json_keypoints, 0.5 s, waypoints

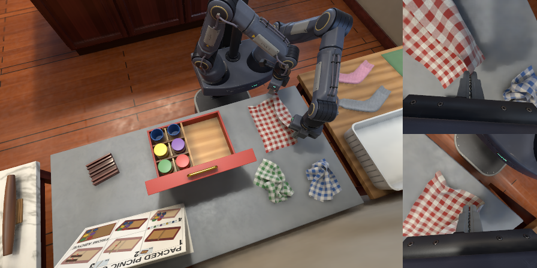R 317 54 898, 0 0 -100, -71 70 0, 2. L 561 58 897, 0 0 -100, 70 71 0, 2. Base. Camera 759 -420 1730, -37 10 -93, 29 96 -2
{"right": {"points": [316.9, 53.8, 1017.5, 324.5, 46.6, 897.5, 309.2, 61.8, 897.6]}, "left": {"points": [561.3, 57.5, 1017.5, 568.6, 65.7, 897.5, 553.4, 50.3, 897.4]}, "base": [0.0, 0.0, 0.000]}

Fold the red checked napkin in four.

{"right": {"points": [319.5, 2.5, 979.9, 326.5, -4.1, 859.9, 312.3, 9.9, 860.0]}, "left": {"points": [564.4, 5.4, 979.8, 571.5, 12.9, 859.8, 557.5, -1.3, 859.7]}, "base": [0.0, 0.1, 0.001]}
